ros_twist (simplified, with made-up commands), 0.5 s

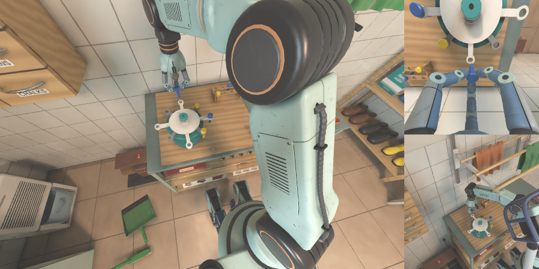R 517 184 209, 1 1 -100, 51 86 1, 19, tips 0 -15 146, 16 10 146, -16 9 146. Base. Camera 53 194 596, 48 -12 -87, -25 -97 0

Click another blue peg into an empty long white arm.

twist: {linear: {x: -0.007, y: -0.010, z: -0.030}, angular: {x: 0.08, y: 0.00, z: 0.00}}
gripper: {position: 0.003}
thumb: {thumb_x: 0.000, thumb_y: 0.019, thumb_z: -0.010}
index: {index_x: -0.023, index_y: -0.014, index_z: -0.016}
middle: {middle_x: 0.024, middle_y: -0.011, middle_z: -0.015}
cmd_vel: {linear: {x: 0.000, y: 0.000}, angular: {z: 0.000}}
